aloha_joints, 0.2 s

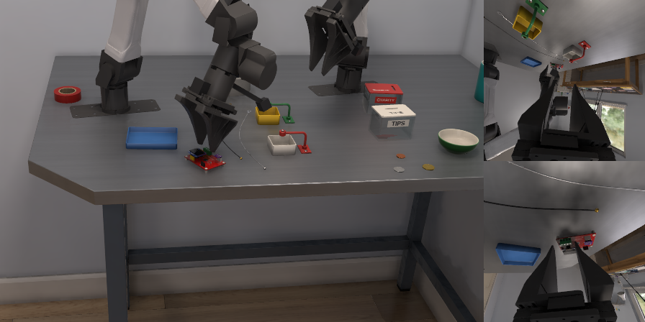R joints 34 16 108 64 118 104, 338 -162 29, 16 -45 -88, 93 37 -2, 37. L joints 32 -24 127 34 64 -26, 280 97 148, 29 -69 -66, 92 38 1, 32. Camera 1465 -523 611, -83 32 -46, 33 94 5
[0.552, -0.424, 2.224, 0.597, 1.119, -0.450, 0.43, 0.592, 0.278, 1.880, 1.118, 2.052, 1.812, 0.49]

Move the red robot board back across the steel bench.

[0.552, -0.424, 2.224, 0.597, 1.119, -0.450, 0.43, 0.590, 0.285, 1.889, 1.095, 2.054, 1.808, 0.49]
